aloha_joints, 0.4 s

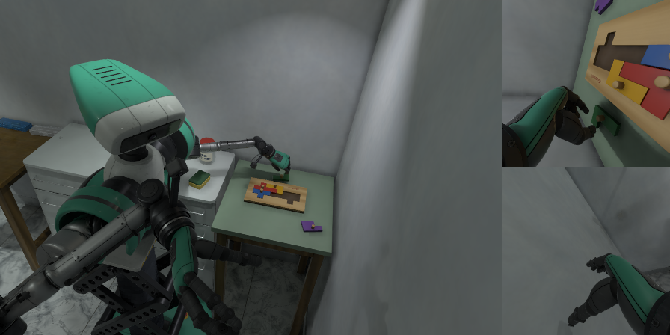R joints 39 103 10 135 -132 96 -33, 405 -413 651, 97 -11 -23, -9 -99 8, 96, tips 15 -12 123, 21 106 124, 4 106 125, -13 107 122, -28 104 102. L joints -5 46 26 73 60 -42 -66, 425 671 55, 16 50 -85, -95 32 0, 15, tips 14 -26 125, 15 -68 125, 7 -44 74, -10 -40 66, -22 -39 59. Torso joints 300. Base. Camera 431 -705 1097, -9 79 -61, 98 18 8
[-0.093, 0.800, 0.447, 1.277, 1.046, -0.738, -1.155, 0.16, 0.014, -0.026, 0.125, 0.015, -0.068, 0.125, 0.007, -0.044, 0.074, -0.010, -0.040, 0.066, -0.022, -0.039, 0.059, 0.675, 1.798, 0.166, 2.355, -2.309, 1.678, -0.568, 1.00, 0.015, -0.012, 0.123, 0.021, 0.106, 0.124, 0.004, 0.106, 0.125, -0.013, 0.107, 0.122, -0.028, 0.104, 0.102, 0.300, 0.000, 0.000, 0.000]

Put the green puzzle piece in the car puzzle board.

[-0.056, 0.779, 0.412, 1.204, 1.069, -0.694, -1.218, 0.16, 0.015, -0.025, 0.125, 0.015, -0.067, 0.125, 0.007, -0.043, 0.074, -0.010, -0.040, 0.066, -0.021, -0.039, 0.059, 0.677, 1.797, 0.165, 2.355, -2.310, 1.678, -0.569, 1.00, 0.015, -0.012, 0.123, 0.021, 0.106, 0.124, 0.004, 0.106, 0.125, -0.013, 0.107, 0.122, -0.028, 0.104, 0.102, 0.300, 0.000, 0.000, 0.000]
